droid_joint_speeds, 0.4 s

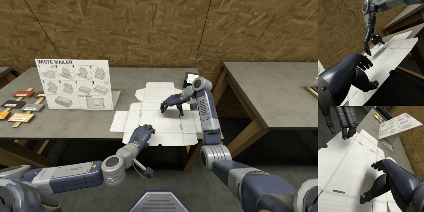R joints 1 43 -5 70 40 -99 -64, 549 -76 47, 1 1 -100, 20 98 1, 96, tips 15 -12 123, 21 105 124, 4 107 125, -13 107 122, -27 101 104. L joints 65 52 -134 128 -28 -57 78, 386 46 47, 43 -20 -88, -80 37 -47, 49, tips 15 -15 124, 21 -79 125, 4 -79 125, -12 -80 122, -28 -82 109. Torso joints 530. Base. Head 0 48. Camera 112 1 590, 67 0 -74, 0 -100 0

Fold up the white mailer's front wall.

[-0.02, -0.07, -0.03, -0.13, -0.01, 0.12, -0.12, 0.00, 0.000, 0.000, 0.000, 0.000, 0.000, 0.000, 0.000, 0.000, 0.000, 0.000, 0.000, 0.000, 0.000, 0.000, 0.000, -0.03, -0.10, -0.09, -0.01, -0.12, -0.09, 0.01, 0.48, 0.000, 0.000, 0.000, 0.000, 0.000, 0.000, 0.000, 0.000, 0.000, 0.000, 0.000, 0.000, 0.000, 0.000, 0.000, 0.000, 0.000, 0.000, 0.000, 0.00, 0.00]
